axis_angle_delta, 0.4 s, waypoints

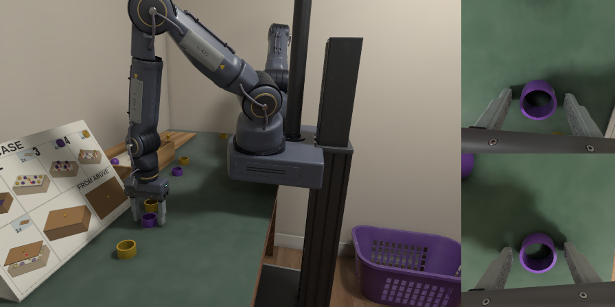R 124 -526 20, -1 0 -100, -100 -2 1, 66. L 330 356 19, 0 -1 -100, 100 2 0, 67. Base. Camera -73 1022 464, 23 -92 -32, -97 -25 2

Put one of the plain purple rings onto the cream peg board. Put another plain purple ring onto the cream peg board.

right position: 0.0 0.0 -0.2; rotation: -0.07 -0.88 -0.47 0.7; gripper: 6.5
left position: 0.0 0.1 -0.1; rotation: 0.71 0.67 -0.22 0.7
base: 0.0 -0.1 0.0
